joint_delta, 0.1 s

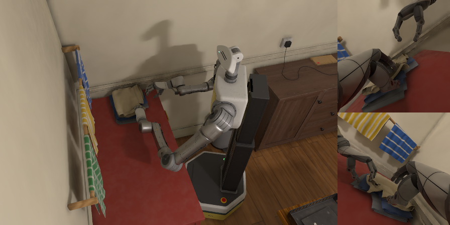R joints -4 33 -24 126 -4 -36 33, 568 -226 927, 59 19 -79, 75 24 62, 48, tips 13 19 134, 25 83 135, 7 83 135, -11 83 131. L joints 37 26 -64 90 29 -7 15, 629 -103 852, 29 -57 -77, -35 68 -64, 32, tips 15 -28 133, 24 -76 135, 7 -76 135, -11 -74 131. Torso joints 766. Base. Camera 221 1192 2328, 10 -67 -74, -99 -15 0

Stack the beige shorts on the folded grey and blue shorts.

R500500500500500500500499t500499500i500500500m500501500r500501500 L499501500502500500500499t499499500i500500500m500500500r500500500 B500500500
